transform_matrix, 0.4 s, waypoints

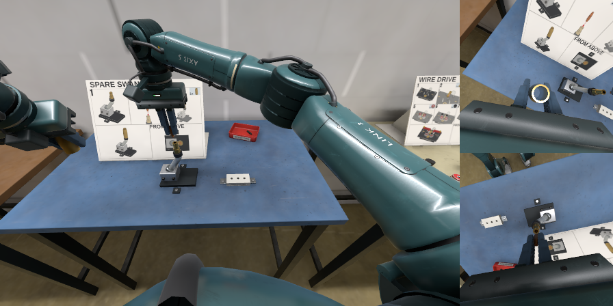R 529 55 204, 0 -1 -100, 19 98 -1, 9. L 480 265 229, 54 5 -84, 9 -100 0, 26. Base. Head -13 41. Camera 112 -19 453, 74 -17 -65, -22 -98 0
right matrix: -0.982 0.187 0.000 0.529 0.187 0.982 -0.011 0.055 -0.002 -0.011 -1.000 0.204; gripper: 0.009
left matrix: 0.840 0.087 0.536 0.480 0.073 -0.996 0.047 0.265 0.538 0.000 -0.843 0.229; gripper: 0.026
base: 0.000 0.000 0.000
head: -0.221 0.707

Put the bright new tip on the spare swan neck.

right matrix: -0.981 0.195 0.001 0.530 0.195 0.981 -0.002 0.054 -0.002 -0.002 -1.000 0.188; gripper: 0.000
left matrix: 0.840 0.088 0.536 0.480 0.073 -0.996 0.048 0.265 0.538 -0.001 -0.843 0.230; gripper: 0.000
head: -0.218 0.704
